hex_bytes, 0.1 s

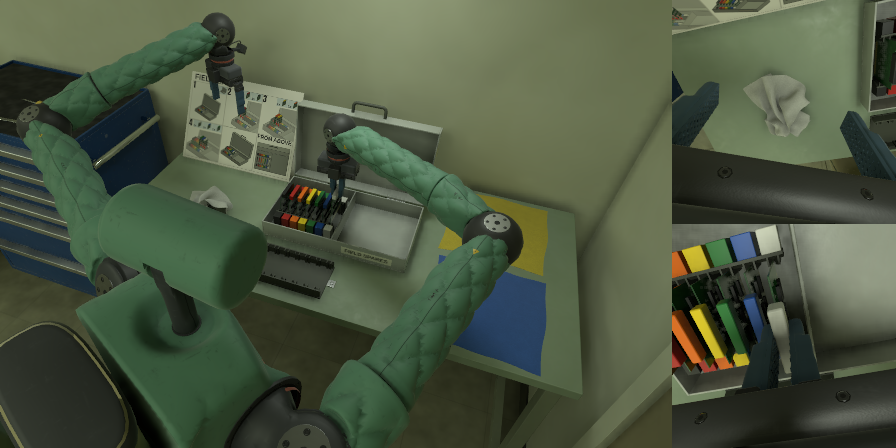R 31 853 1056, 0 100 0, 94 0 -33, 11. L -298 675 1245, 0 100 0, 73 0 -69, 110. Base. Camera 1835, 2 68 73, 100 -3 0

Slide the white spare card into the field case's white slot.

80C802817800800800FFF800800800800800800000800800800
